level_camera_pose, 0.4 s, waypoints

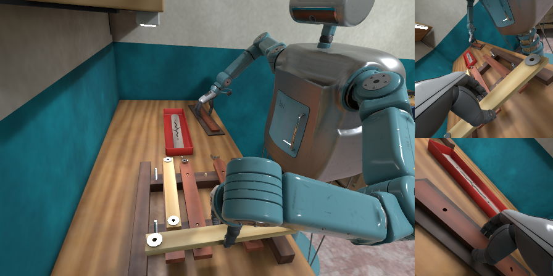R 23 494 1199, 0 100 0, -95 0 -31, 36, tips 15 21 124, 21 72 125, 4 73 125. L 62 370 305, 0 100 0, 19 0 -98, 30, tips 16 -23 124, 21 -68 125, 5 -68 125. Base. Camera 520, 4 47 88, 100 -8 0
R506623550500600500405500469036t500500500i500500500m500500500 L515593326500600500519500402030t500500500i500500500m500500500 B500500500

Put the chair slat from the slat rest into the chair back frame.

R505606548500600500405500469022t502525493i499483496m500490497 L516593326500600500519500402016t501474492i500517495m500509497
